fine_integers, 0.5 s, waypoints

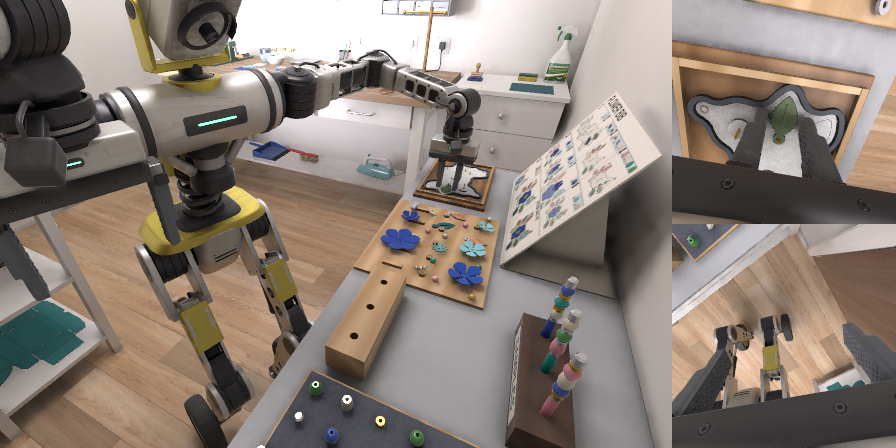R 352 -247 238, 0 0 -100, 0 -100 0, 110. L 302 515 31, 0 0 -100, -96 -28 0, 31. Base. Camera 705 -268 457, -61 57 -56, 68 73 0
35206,-24685,23767,31409,-29,19,11000,30235,51534,3100,25146,-18784,29,3122,0,0,0

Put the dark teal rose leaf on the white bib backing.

35199,-24694,23769,31410,-29,20,11000,31874,48987,6922,28649,-12855,60,3622,-1,-1,0
